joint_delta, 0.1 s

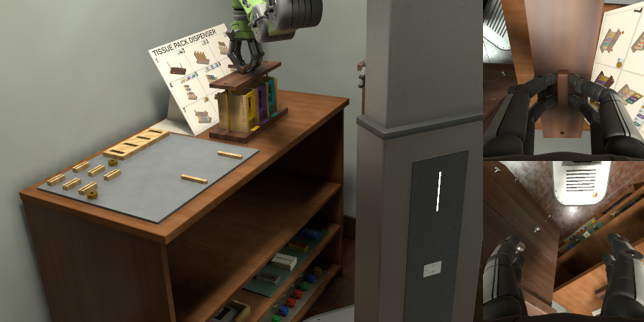R joints -17 -57 55 115 119 149 46, 260 -144 185, 0 0 -100, 0 100 0, 126, tips 18 -74 147, 18 74 147, -18 74 147, -18 -74 147. L joints -4 13 44 52 127 139 -9, 578 163 195, 0 0 -100, 77 64 0, 10, tips 19 12 146, 18 -14 146, -18 -13 146, -18 12 146. Torso joints 796. Base. Camera -1103 723 672, 87 -27 -41, -32 -94 -7

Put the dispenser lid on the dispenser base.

L500500492504507490507490t500478489i500529484m500530483r500469483 B500500500
